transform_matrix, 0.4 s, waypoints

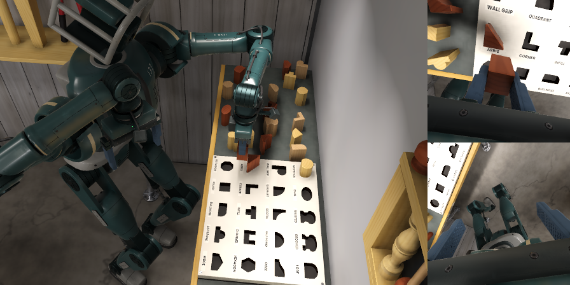R 290 -218 367, 0 0 -100, -35 -94 0, 110. L 416 107 147, 0 1 -100, 39 -92 -1, 32. Base. Camera 783 -690 1124, -34 58 -74, 86 51 1
right matrix: 0.938 -0.345 0.000 0.290 -0.345 -0.938 -0.003 -0.218 0.001 0.003 -1.000 0.367; gripper: 0.110
left matrix: 0.920 0.391 0.002 0.416 0.391 -0.920 0.010 0.107 0.006 -0.008 -1.000 0.147; gripper: 0.032
base: 0.000 0.000 0.000

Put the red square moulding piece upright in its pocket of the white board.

left matrix: 0.908 0.420 -0.004 0.406 0.420 -0.908 0.005 0.029 -0.002 -0.006 -1.000 0.102; gripper: 0.019
